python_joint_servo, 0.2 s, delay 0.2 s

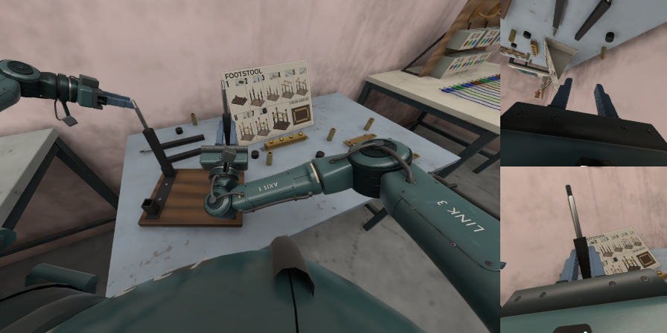R joints 80 -8 -112 94 -29 -101 108, 485 142 232, 93 17 33, 18 -98 0, 19. L joints 86 77 -82 66 135 -58 120, 568 503 231, 68 -50 -54, 59 81 0, 42. Torso joints 274. Base. Head 10 46. Camera 108 14 483, 68 12 -72, 17 -98 0
right.servo_j([1.395, -0.139, -1.960, 1.632, -0.502, -1.771, 1.876])
right.gripper.move(0.019)
left.servo_j([1.497, 1.351, -1.427, 1.154, 2.356, -1.004, 2.086])
left.gripper.move(0.042)
torso.move(0.274)
base.move(0.000, 0.000, 0.000)
head.move(0.175, 0.802)

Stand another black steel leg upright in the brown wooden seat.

right.servo_j([1.298, -0.138, -1.972, 1.572, -0.587, -1.746, 1.885])
right.gripper.move(0.001)
